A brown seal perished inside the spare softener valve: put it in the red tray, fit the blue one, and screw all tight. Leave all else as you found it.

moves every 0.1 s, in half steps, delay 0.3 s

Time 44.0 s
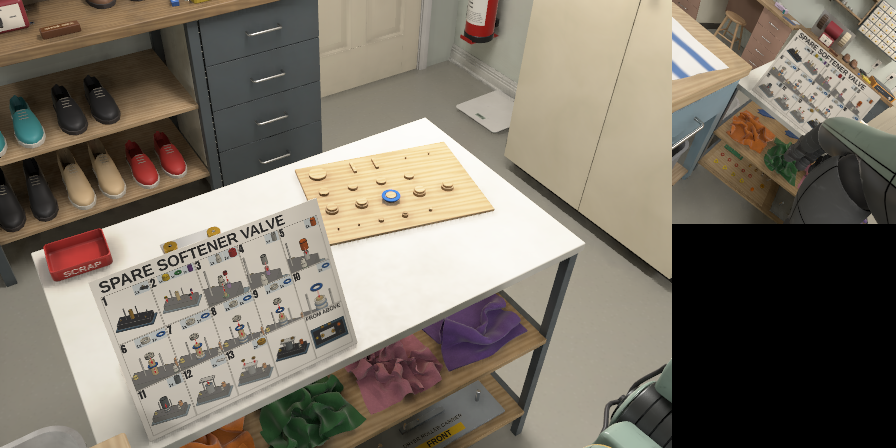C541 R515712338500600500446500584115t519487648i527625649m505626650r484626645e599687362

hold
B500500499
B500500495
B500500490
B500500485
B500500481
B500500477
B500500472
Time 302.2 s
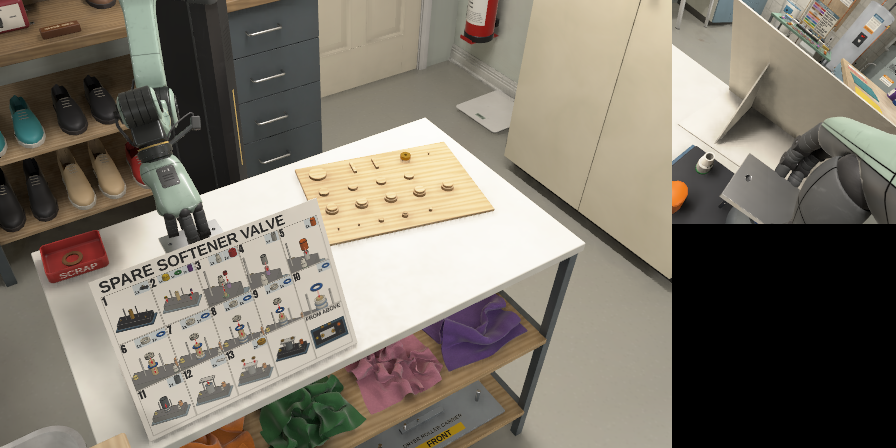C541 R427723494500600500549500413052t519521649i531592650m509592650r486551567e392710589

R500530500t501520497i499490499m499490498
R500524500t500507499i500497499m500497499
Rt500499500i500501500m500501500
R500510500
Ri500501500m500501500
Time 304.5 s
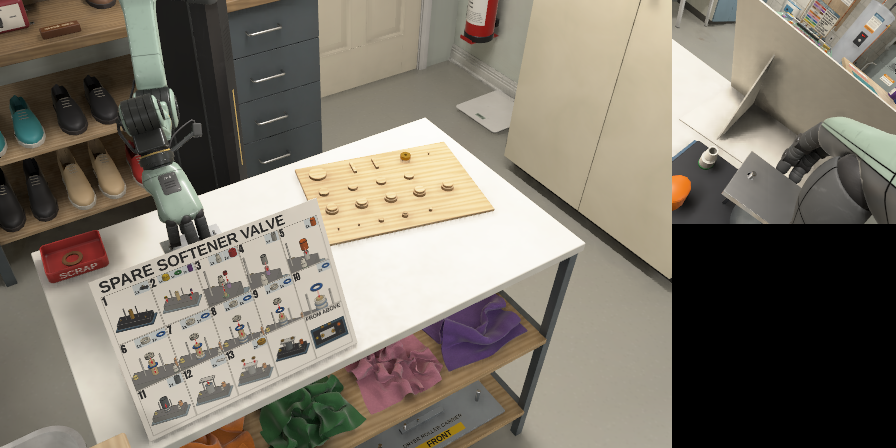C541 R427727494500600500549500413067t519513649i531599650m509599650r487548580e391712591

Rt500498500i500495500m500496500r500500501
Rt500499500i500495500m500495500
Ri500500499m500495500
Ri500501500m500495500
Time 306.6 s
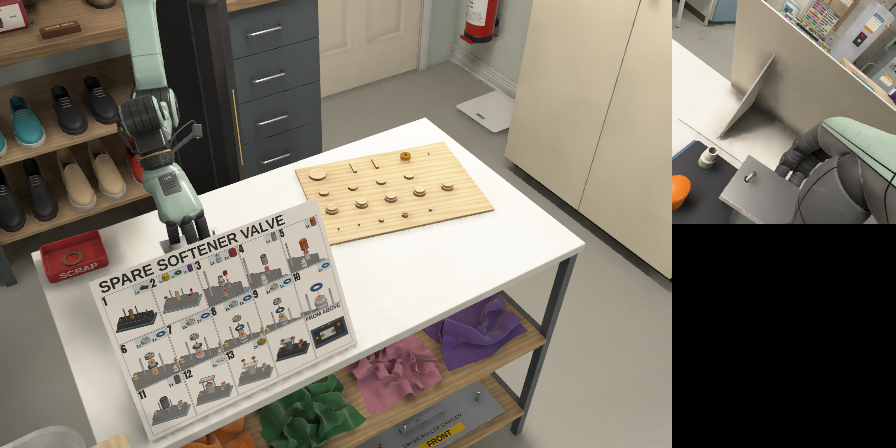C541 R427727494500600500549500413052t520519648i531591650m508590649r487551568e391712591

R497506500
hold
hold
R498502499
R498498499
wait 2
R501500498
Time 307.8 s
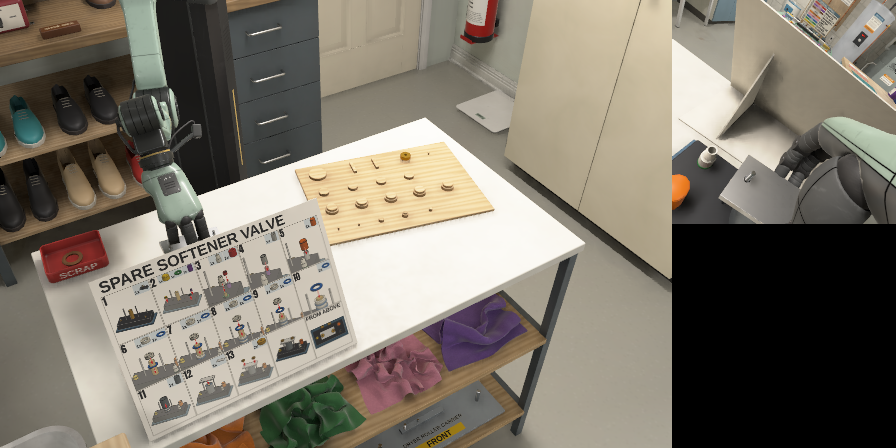C541 R427727493500600500549500413052t520519649i531591650m508591650r487551567e391711591

R500502500
hold
hold
hold
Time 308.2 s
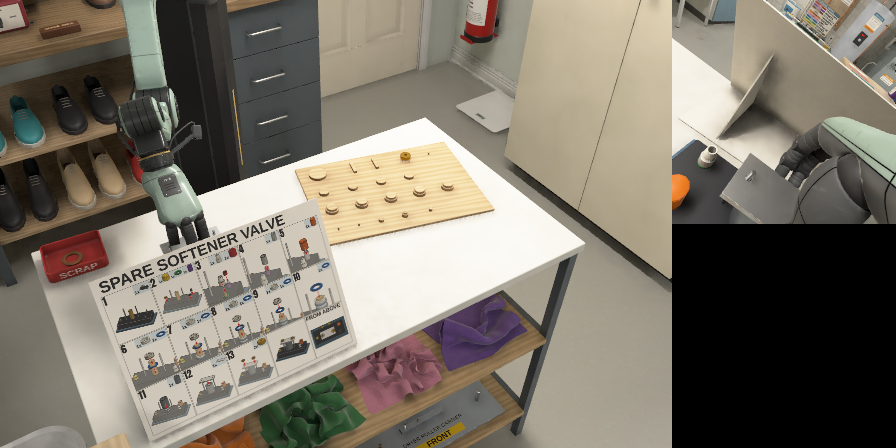C541 R427728493500600500549500413052t520519648i531591650m508590650r487551567e391712591

Rt500520497i499490499m500491498
Rt500507499i500496499m500497499
R500500500t500499500i500501500m500501500
hold
Rt500499500i500501500
Ri500501500m500501500
Rt500498500i500503500m500503500
Rt500494500i500507500m500508500r500499504
Rt500494500r500497507
Rt500497500r500498509
Rm500501500r500498507
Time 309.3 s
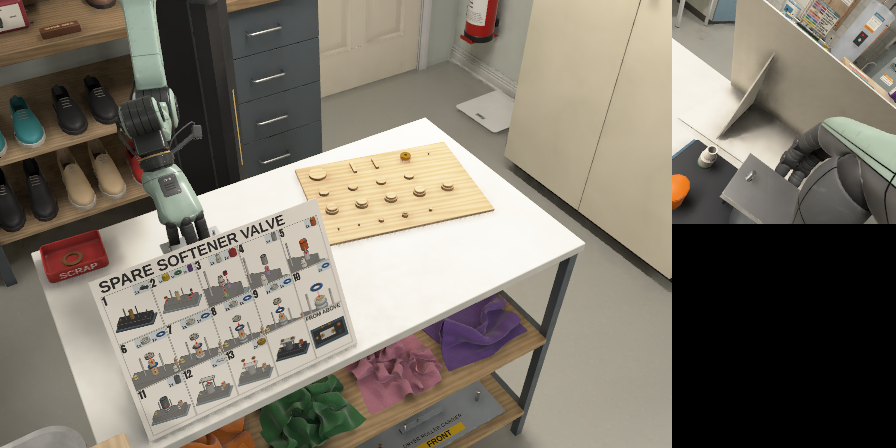C541 R427728493500600500549500413058t519517649i531593650m508593650r487551567e391712591

Rr500500505
Rr500500503
Rr500500502
hold
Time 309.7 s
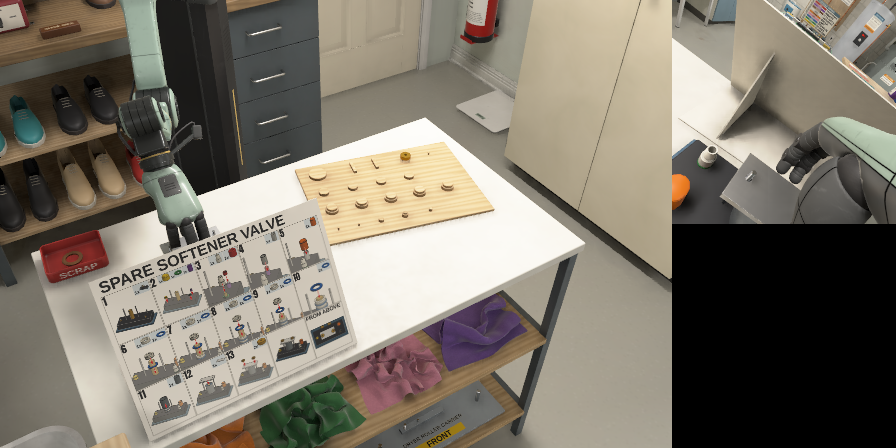C541 R427728493500600500549500413069t519512649i531600650m508600650r487549576e391712591

Rr500500501
hold
R500498500
R500486500
R500472500
R500460500
R498454503500498500500t500502500i500498500m500498500
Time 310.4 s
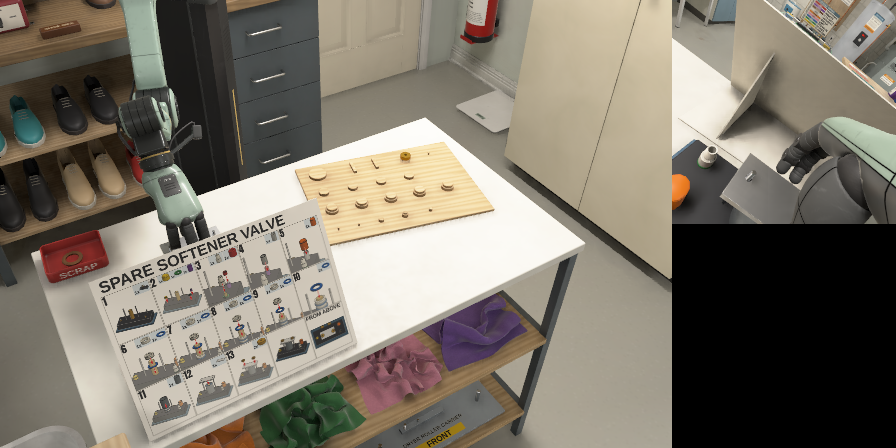C541 R427728493500600500549500413069t519512649i531600650m508600650r487549580e391712591

R492458519500486500500t500506500i500495500m500495500
R486468537502472501500t500509500i500491500m500491500
R478486549502464501500t500511500i500489500m500489500
R476506555501464498500t500511500i500489500m500489500
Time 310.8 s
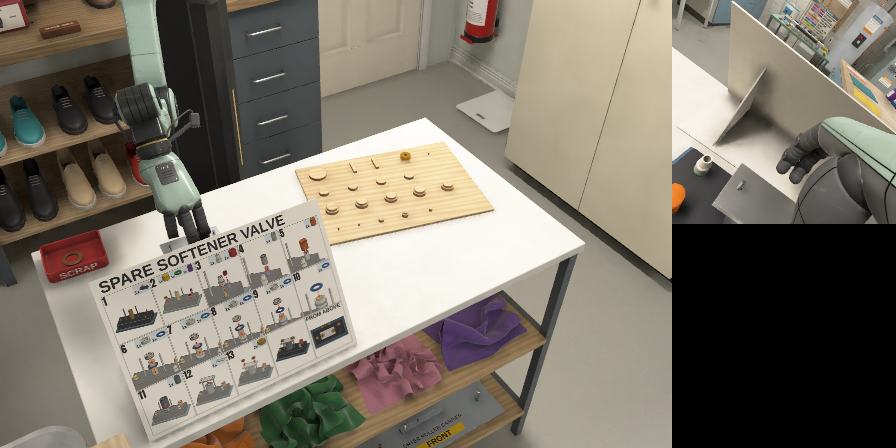C541 R427720494500600499549499413068t519512649i531599650m508599650r487549580e392709588

R477520558501464498500t500508500i500495500m500495500
R476526555503464500500t500502500i500496500m500496500
R481540546503466500500t500502500
R484550539503466500500t500503499i499497499m500496499r500500499
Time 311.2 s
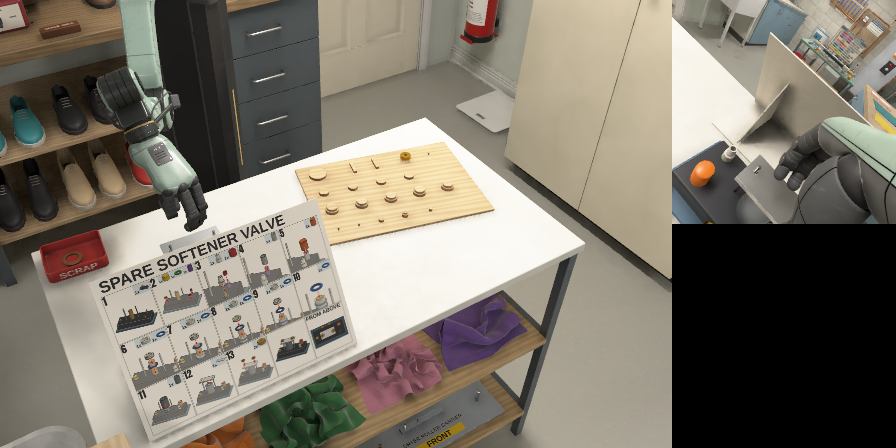C541 R422716504500600499569499427045t519523649i531588650m508588650r487549580e387711590

R487558533503464500500t499500500i500499500m500499500r500499500
R488558528502464501500t500502500i500499500m500498500r500499500
R489558527500466500500t501510498i500495499m500495498r500500498
R489558527501466498500t500501500i499500500m500500499r500501500
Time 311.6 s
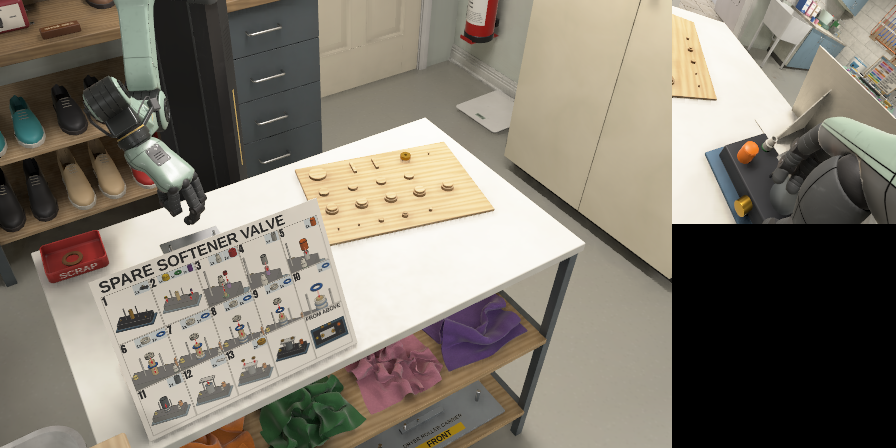C541 R418724514500600499586500448037t520528648i531584650m508584650r487549580e383715597

R489560527502466501500i500501500m500502500
R491558524500466500500
R492550519500470500500m500502501r500500501
R493538515500478500500
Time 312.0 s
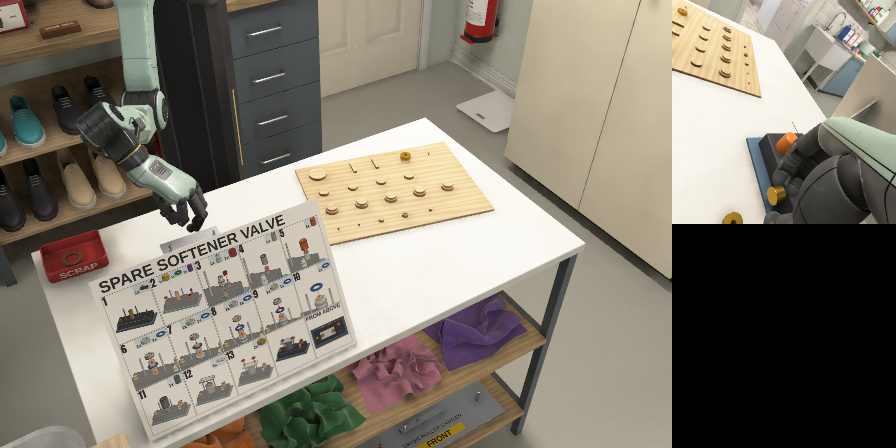C541 R416738520500600500596500473027t520534647i531580649m508580648r487548578e381718601

R497520507500488500500
R499506502
R500500500
hold
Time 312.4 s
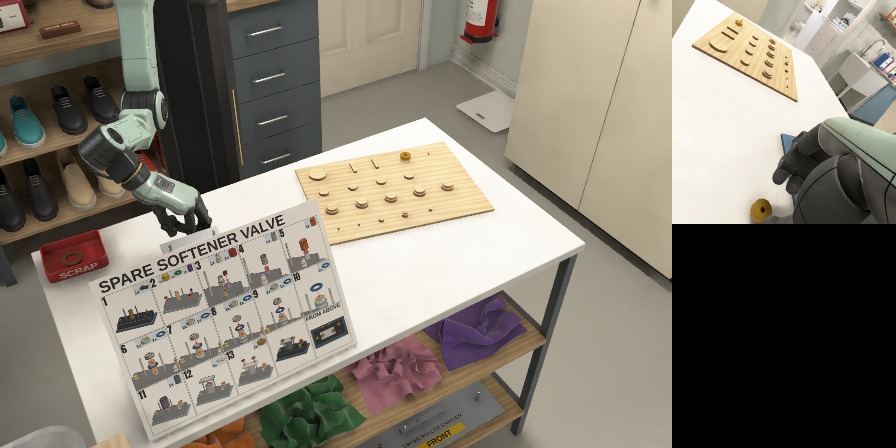C541 R414749525500600499600500496035t519529648i531583650m508584650r487549580e380719603

R500502500
R500514500
R500530500
R500534500
R500530500t500501500m500499500
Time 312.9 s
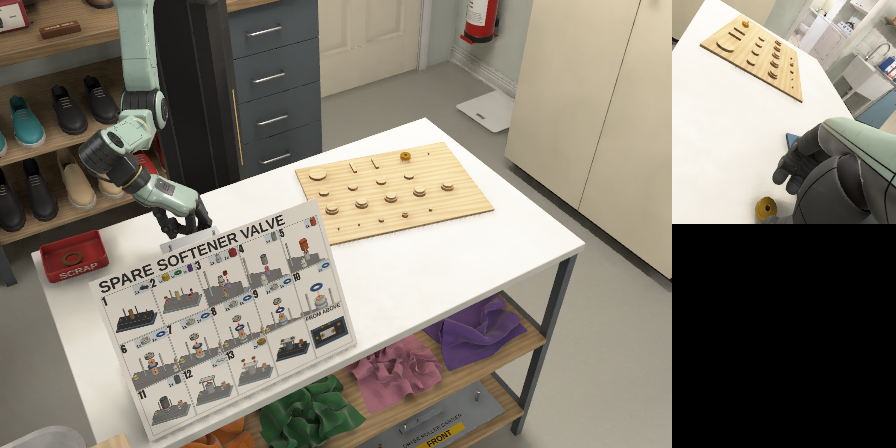C541 R414750525500600499600500497035t519529648i531583650m508584650r487549580e380719603

R500518500t500505500i500496500m500495500
R500508500t500508500i500493500m500492500
R500502500t500510500i500490500m500489500
Rt500501500i499500500m500499500
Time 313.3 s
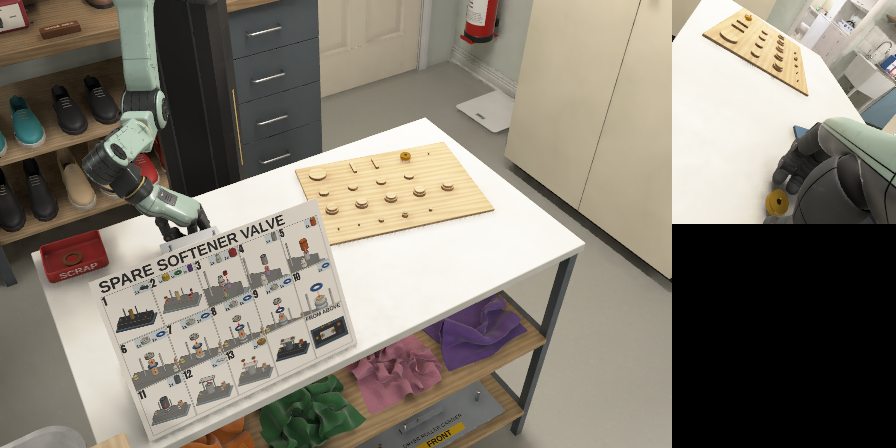C541 R414757525500600500600500497034t519530648i531583650m508583650r487549580e380719604

Rt501505499i499500500m500498499r500500498
Rt501510497i499498499m500497498r500500496
R500498500t501512497i500495499m500495498
R500484500t501512497i500493499m500493498r500500496
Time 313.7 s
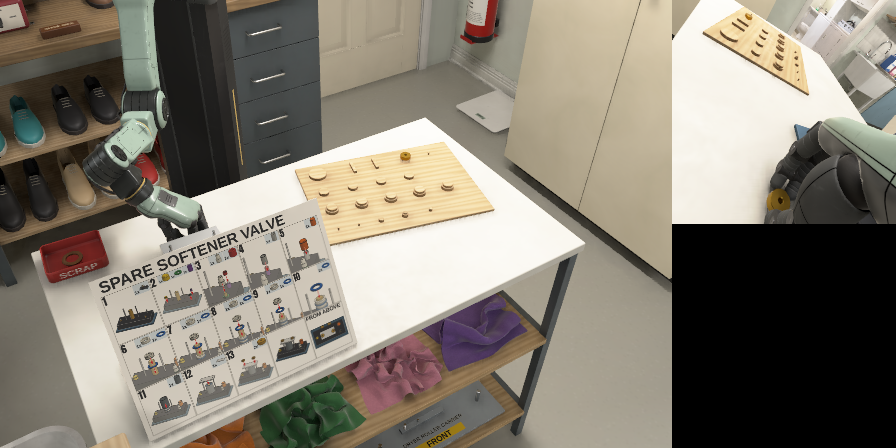C541 R414757525500600500600500497023t519535649i531577650m508577650r487549580e380719605

R503466500i499493498m500492497r500500497
R517444495502498501500r500500497
R532426489502494501500t500512497r500500497
R549420483500492500500t500513496r500501497
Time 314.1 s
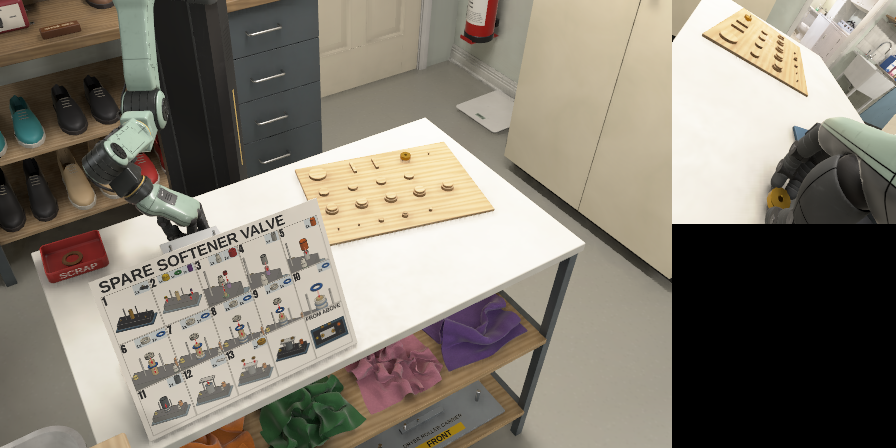C541 R414755525500600500600500497019t520538648i531577650m508576650r487549575e380719604

R566424478501492498500r500501497
R571426475501492498500t501514496r500501497
R569426471500492500500r500501497
R564426464500492500500
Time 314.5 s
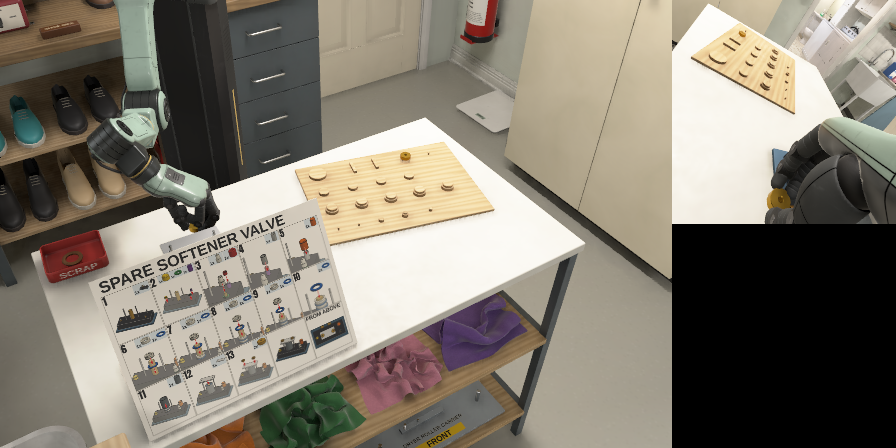C541 R422739522500600500600500502019t520538648i530576649m508576649r487549571e383716597

R558428457500492500500
R533450437501492498500r500501499
R501474419500492497500
R458490421498492499500
